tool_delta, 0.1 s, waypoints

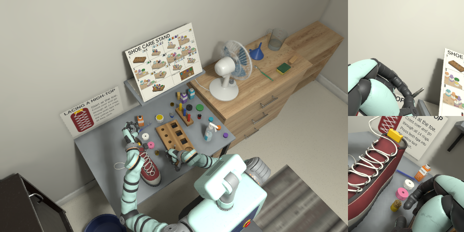R 10 1362 607, -27 96 -8, -58 -10 81, 6, tips 15 26 90, 15 53 92, 5 37 62. L -157 1092 672, 36 24 90, 84 34 -42, 0, tips 15 -32 91, 16 -43 92, 6 -38 53. Base. Camera 1505, 2 83 55, 100 -3 0

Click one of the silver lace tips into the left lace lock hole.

R500501500499500500501t500500500i500499500m500500500 L494505511499492507501t504478484i505520481m500500500 B499500500
